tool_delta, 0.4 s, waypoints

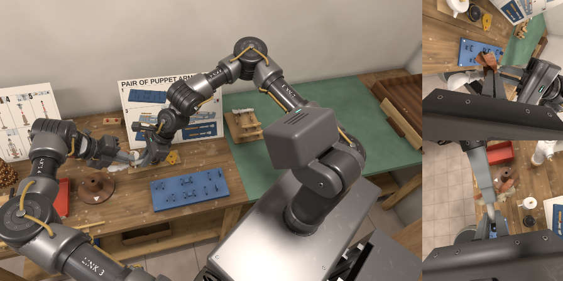R -187 818 525, -52 84 -19, -32 1 95, 14. L -227 795 516, 68 70 22, 66 -71 24, 2. Base. Camera 1047, 4 80 60, 100 -5 0

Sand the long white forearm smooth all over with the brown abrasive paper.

R499502499500501499486 L502501502501500500498 B500500500
